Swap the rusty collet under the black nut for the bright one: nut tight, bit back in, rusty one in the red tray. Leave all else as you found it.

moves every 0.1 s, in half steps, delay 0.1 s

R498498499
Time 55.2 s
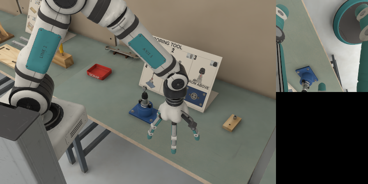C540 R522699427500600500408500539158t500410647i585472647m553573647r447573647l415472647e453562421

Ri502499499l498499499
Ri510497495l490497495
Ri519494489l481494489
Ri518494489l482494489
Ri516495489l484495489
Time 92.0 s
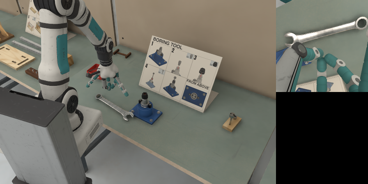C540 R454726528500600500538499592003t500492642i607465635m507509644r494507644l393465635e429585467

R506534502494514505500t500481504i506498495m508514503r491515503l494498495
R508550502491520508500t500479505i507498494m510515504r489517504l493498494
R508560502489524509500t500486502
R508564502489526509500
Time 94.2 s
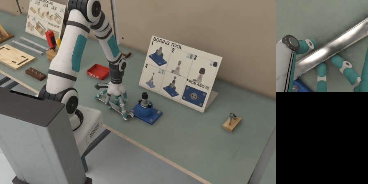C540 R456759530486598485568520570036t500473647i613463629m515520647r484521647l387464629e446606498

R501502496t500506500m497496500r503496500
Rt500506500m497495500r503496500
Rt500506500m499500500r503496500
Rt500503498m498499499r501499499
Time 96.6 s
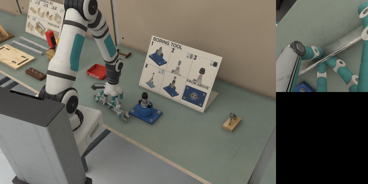C540 R452757526486598485568521570007t500488643i589471645m507509643r493509643l411471645e443603495

hold
hold
Rm498497499r502499500
hold
R501500498t500504498
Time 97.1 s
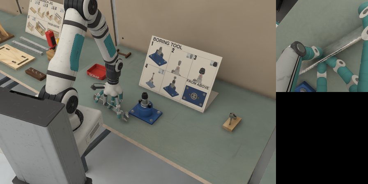C540 R452757526486598485568521570007t500489644i589471645m507509643r493509643l411471645e443603495

Rm498496498r502497498
hold
R501496498t500506497m496493496r504495496
R501492498t500507496r505495496
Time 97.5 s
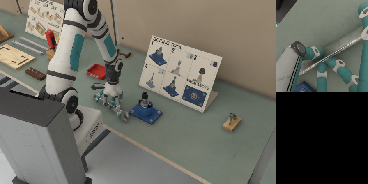C540 R452757526485598485568521570006t500489643i589471645m507509644r493509643l411471645e443603495

R501486498502500499500r505494496
R501480498503500497500
R501476498503500497500t500508496
R499474498m495495497
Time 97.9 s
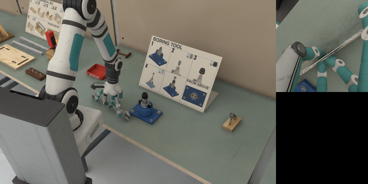C540 R452755526487598486569519570005t500489644i589471645m507508643r494509643l411471645e442601493

R499474496502500499500
R501476498503500497500r505493495
R501478498m495494496
R501482498502500499500
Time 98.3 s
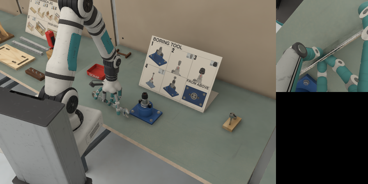C540 R452750526488599488569517571005t500489644i589471645m507508644r494509643l411471645e440598490

R499488502502496501500r506492494
R499492510502492501500
R496494522503488503500
R492496529505484504500
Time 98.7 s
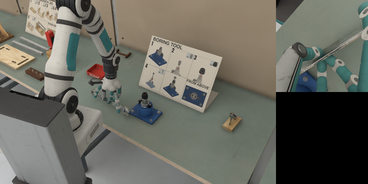C540 R452747528489599489566515574005t500489644i589471645m507508644r494508643l411471645e439597489

R490494535507480504500
R488494540509476505500
R487494546509472505500
R486494550511470505500
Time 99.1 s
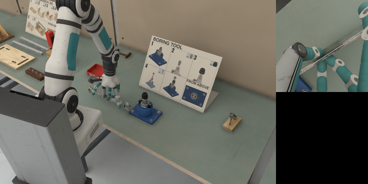C540 R449747536487599493553513584005t500489644i589471645m507508644r494508643l411471645e438598491

R484492556511468505500
R483492558511466505500m495495497r507492494
R484492562513462506500
R483492566515462506500
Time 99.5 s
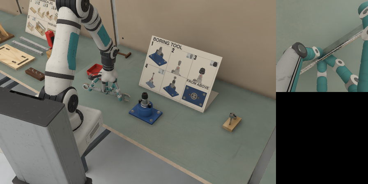C540 R445746548485599496530508595005t500489644i589471645m507508644r494508643l411471645e436601496

R482492568515460506500r507491493
R481492567515460504500
R480490569515460504500
R481490572518458503500
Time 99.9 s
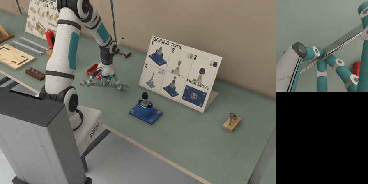C540 R442745562482598501504500600004t500489645i589471645m507508645r494508643l411471645e435604499

R479492571518458503500
R480492569518460503500
R482490570518460501500
R482490568516460501500t501509496r508491492
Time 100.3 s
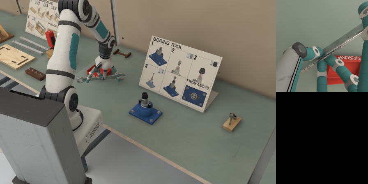C540 R437744580478597508470486595004t500489645i589471645m507507645r494507643l411471645e434610506

R481490565516462501500
R482492563516464501500
R483492560517466499500t501510494m493493494r508490492
R486492556517468499500
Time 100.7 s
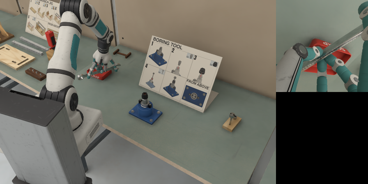C540 R433743592475596511448477582004t500489646i589471645m507507645r495507643l411471645e433615510

R487492552516472501500
R488492549515474500500
R488492542513476499500
R489494536511478497500
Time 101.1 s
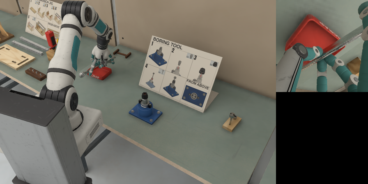C540 R429742606473595516430469564004t500488646i589471645m507507644r495506643l411471645e432622515

R492494529509482498500
R493494523509486498500
R497494516506492500500
hold
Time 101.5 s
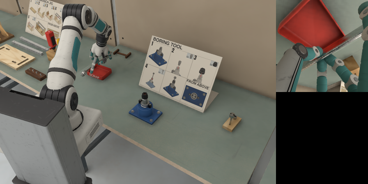C540 R427742612472594518422466553004t500488646i589471645m507507644r495506643l411471645e431624517

Rt501511494r507490493
hold
hold
Rt501512494m493493495r507490492
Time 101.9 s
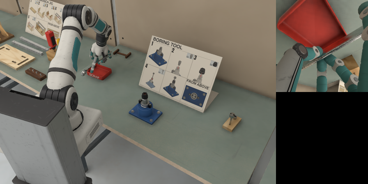C540 R427742613472594519422466552004t500488646i589471645m507507644r495506643l411471645e431625517

Rt501512493
R501500496t501512493
R501504496t501512492
R501512496t501512493m493493494
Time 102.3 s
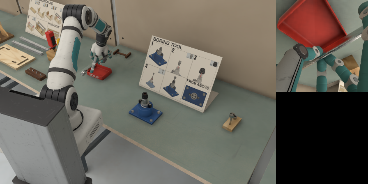C540 R427742613472594519422466552003t500488646i589471645m507507645r495506643l411471645e431625518

R502514499t501512493
R502518499t501512493m493492494
R503518497t501512493
R502518494500498500500t501512493
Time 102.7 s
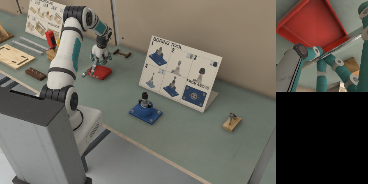C540 R427746613472594519422466552003t500488646i589471645m507506645r495506643l411471645e432628519

R501516496t501512493m494492494
R501512496t501512493
R501508496t501512493
R501502498t501512493
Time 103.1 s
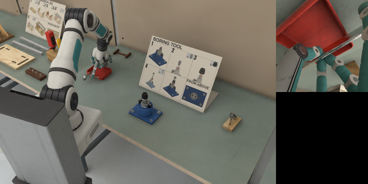C540 R427750613471594519421466552003t500488646i589471645m507506645r495506643l411471645e432630520

Rt502512493
Rt502512493
Rt502512493m494491494
Rt502512493
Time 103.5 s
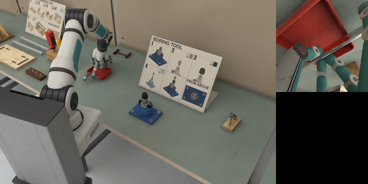C540 R427751613471594519421466552003t500488646i589471645m507506645r495506643l411471645e432630520

Rt502512493
Rt502512493
R503494497t502512493
Rt502512493m494491493r506491492
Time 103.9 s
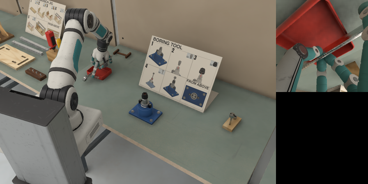C540 R427751613471594519421466552003t500488646i589471645m507506645r495506643l411471645e432630520

Rt502512493
Rt502512493
Rt502512493r506491493
R501498498502500501500t501506497m497495497r503495497
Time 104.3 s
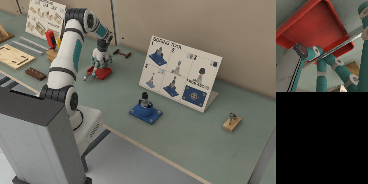C540 R427751613471594519421466552003t500488647i589471645m507506645r495506643l411471645e432630520

R501498498503500503500t500501500m500500501r500500501
Rt500499500m500501500r500501500
R503496497m500501499
R504496495t500500499m500501499r500501499
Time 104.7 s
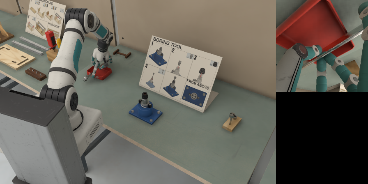C540 R427751613470593520422464551007t500485648i589471645m508507645r494507643l411471645e432630520

R504498495499500498500t500500499m501501500r499501500
R504498495497500497500t500496499i502499499m503504500r497504500l498500499
R504498495497500497500t500491499i511496494m505509501r494510502l488496493
R506496493497500495500t500487499i513496492m506512502r492513503l484495491
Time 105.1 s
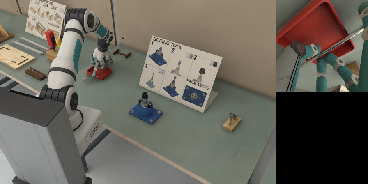C540 R428751612472594518421466552016t500480647i592470644m510510645r491510643l408470644e432630520

R506496493496500493500t500485498i513496492m507513502r491514503l484495490
R506496493495500490500t500490499i512496491l488496491
R506498493495500490500t500497500i509497493m503506500l492497493
R506494495493500490500t500502501i508497494l494498495
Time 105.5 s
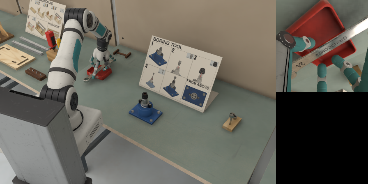C540 R429751611477596515419472553043t500467645i606466635m516522647r483523646l392465634e431630520

R504492495489500486500t500503501
R501488496490500485500m501501500
R501484496490500483500i501500499
R502476499490500483500
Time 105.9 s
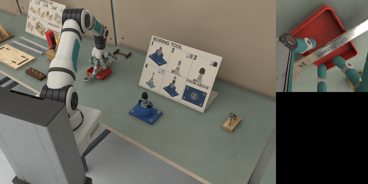C540 R430749611487599509417484554044t500470647i612463630m517524646r482524646l387463629e429630521

R501470498490500485500
R501466498491500487500
R499466498495500490500
R498472499496500493500
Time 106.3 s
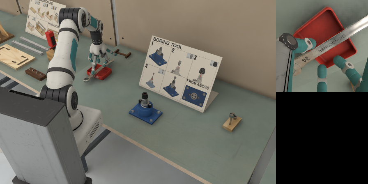C540 R431743611497600502416497555044t500470647i613464629m518524646r482524646l388463630e425630521

R499482498
R501490498
hold
hold
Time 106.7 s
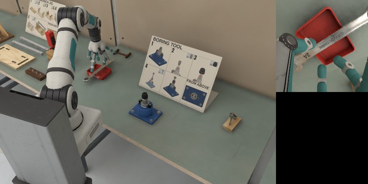C540 R430740611500600501416499555044t500470647i613464629m518524646r482524646l388463630e424629520

hold
R498508501498498499500
R494522505
R493542504500498500500
R494550505500498500500
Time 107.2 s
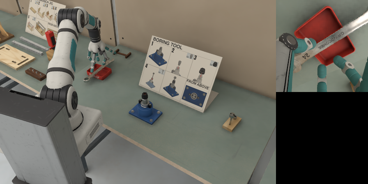C540 R430743611500600500416500554044t500470647i613464629m518524646r482524646l388463630e424631522

R498546501500498500500
R500532500
R501518496
R501510496
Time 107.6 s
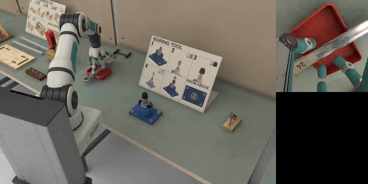C540 R429753612500600500415500553044t500470647i613464629m518524646r482524646l388463630e424638525

hold
R501500498
hold
hold
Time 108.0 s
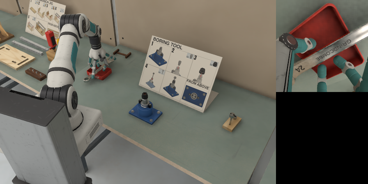C540 R429754612500600500415500553044t500470647i613464629m518524646r482524646l388463630e424638525

Rt500502500m499499500r501499500
R501500498t500505500m497496500r503496500
Rt500508500m495493500r505494500
R499500496t500510500m494491500r506492500
Rt500508500r505493500
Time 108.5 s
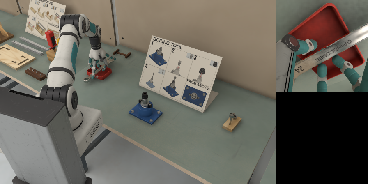C540 R429754612500600500415500553033t500476647i613464629m515520647r485520647l388463630e424639525

Rt500504499i499500501m498497499r502497499
Rt500506496i495501505m497495497r503496497l503501503
Rt500510494i494502505m495493495r505493495l506502506
Rt500510494i494502505l507502506
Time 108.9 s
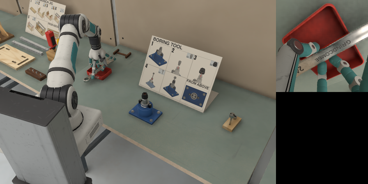C540 R429754612500600500415500553025t500480646i611464631m512517647r488517646l389464631e423639525

Rt500511495i494502505m495492496r504492496l507502506
Ri494502505m496492496l506502505
Rt500510495i494502505l506502505
R502494499i494502504
